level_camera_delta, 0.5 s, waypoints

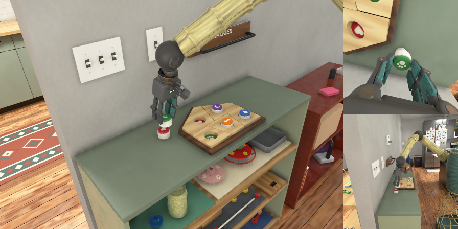R -54 478 792, -15 97 17, -78 -1 -63, 44. Base. Camera 582, -3 52 85, 100 5 0

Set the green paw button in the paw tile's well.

R632500477492501493496 B500500500
